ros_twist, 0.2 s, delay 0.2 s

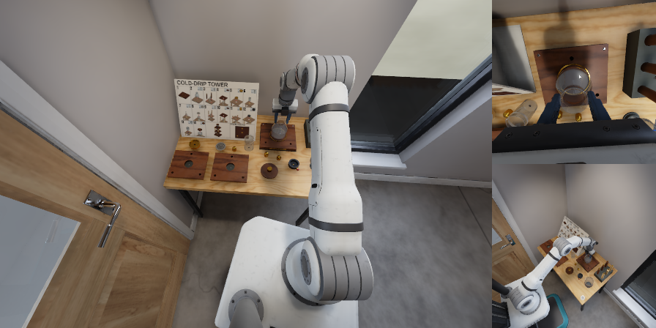R 698 183 138, 0 0 -100, 20 -98 1, 47. Camera -11 168 844, 50 14 -86, 27 -96 0

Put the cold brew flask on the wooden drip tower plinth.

twist: {linear: {x: 0.002, y: 0.001, z: -0.019}, angular: {x: 0.00, y: 0.00, z: 0.00}}
gripper: {position: 0.042}
